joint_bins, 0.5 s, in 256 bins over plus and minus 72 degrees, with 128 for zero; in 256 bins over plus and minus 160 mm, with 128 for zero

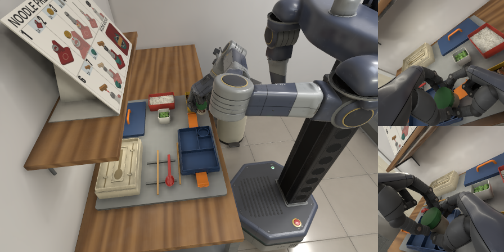R joints 85 -11 -55 111 68 -88 6, 411 -100 918, 0 97 -26, 100 0 0, 34, tips 15 22 124, 23 71 125, 6 71 125, -10 41 58, -22 41 53. L joints -7 98 -97 96 63 -95 110, 410 -94 949, -1 0 -100, -99 -12 0, 39, tips 16 -20 124, 24 -74 125, 6 -74 125, -10 -43 56, -22 -42 51. Torso joints 536. Base. Camera 502 597 1534, -3 -70 -72, -99 10 -5

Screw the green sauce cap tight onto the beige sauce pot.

128 128 128 128 128 128 128 52 128 128 128 128 128 128 128 128 128 127 129 127 128 129 127 162 124 132 139 137 191 25 64 128 128 128 128 128 128 128 128 128 128 128 128 128 128 128 129 128 128 128
